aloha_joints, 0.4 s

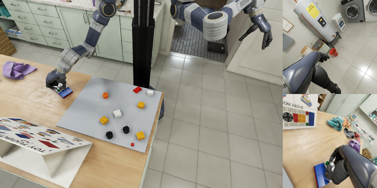R joints 64 35 -57 98 -10 -105 69, 437 -459 45, 1 -5 -100, 16 -99 5, 2, tips 18 34 106, 19 59 108, 6 44 74, -10 41 66, -21 39 60. L joints 22 99 73 106 -67 -95 -74, 242 589 261, 0 0 -100, -62 -78 -1, 96, tips 15 12 123, 21 -106 124, 4 -106 125, -13 -107 122, -28 -104 102. Torso joints 588. Base. Camera 1008 10 702, -65 0 -76, -3 100 2
[0.377, 1.733, 1.268, 1.858, -1.175, -1.656, -1.283, 1.00, 0.015, 0.012, 0.123, 0.021, -0.106, 0.124, 0.004, -0.106, 0.125, -0.013, -0.107, 0.122, -0.028, -0.104, 0.102, 1.112, 0.602, -0.995, 1.712, -0.168, -1.830, 1.197, 0.02, 0.018, 0.034, 0.106, 0.019, 0.059, 0.108, 0.006, 0.044, 0.074, -0.010, 0.041, 0.066, -0.021, 0.039, 0.060, 0.588, 0.000, 0.000, 0.000]

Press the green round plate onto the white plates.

[0.377, 1.733, 1.268, 1.858, -1.175, -1.656, -1.283, 1.00, 0.015, 0.012, 0.123, 0.021, -0.106, 0.124, 0.004, -0.106, 0.125, -0.013, -0.107, 0.122, -0.028, -0.104, 0.102, 1.116, 0.585, -0.994, 1.712, -0.167, -1.820, 1.198, 0.00, 0.018, 0.035, 0.106, 0.018, 0.056, 0.108, 0.006, 0.044, 0.074, -0.010, 0.041, 0.065, -0.021, 0.039, 0.059, 0.588, 0.000, 0.000, 0.000]
